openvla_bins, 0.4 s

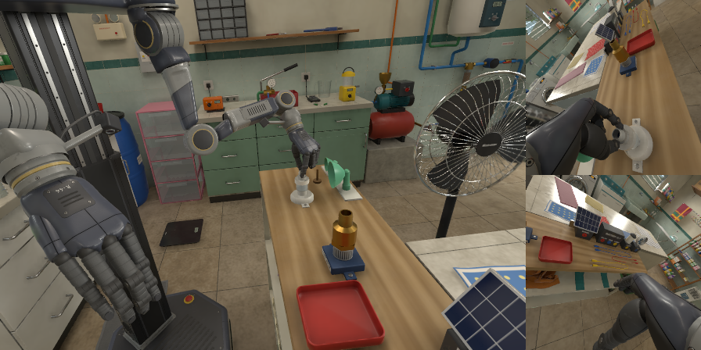R -182 130 348, 7 89 44, 83 20 -53, 96, tips 15 -12 123, 21 106 124, 4 106 125, -13 107 122, -28 104 102. L 134 -11 900, 6 89 45, -58 -34 74, 2, tips 8 -32 124, 28 -55 126, 7 -44 69, -10 -42 62, -22 -40 56. Base. Camera 501, -7 -89 -44

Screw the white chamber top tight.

128 128 128 128 128 128 255 128 128 128 128 128 128 128 128 128 128 128 128 128 128 128 128 128 128 128 128 128 16 119 147 132 135 111 135 128 128 128 128 128 128 128 128 128 128 128 128
